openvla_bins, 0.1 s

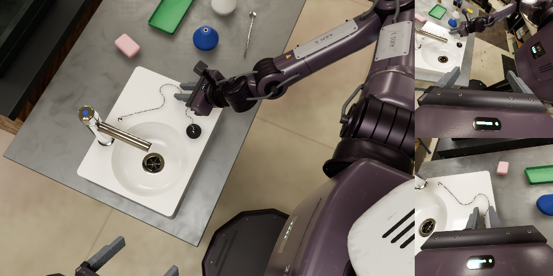R -68 -123 1003, -68 -11 72, 44 -85 29, 22. L -107 203 629, 56 -45 70, 83 26 -50, 110. Camera 1014, 0 -31 -95

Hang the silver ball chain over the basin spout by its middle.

128 128 130 128 128 128 52 128 128 128 128 128 128 255
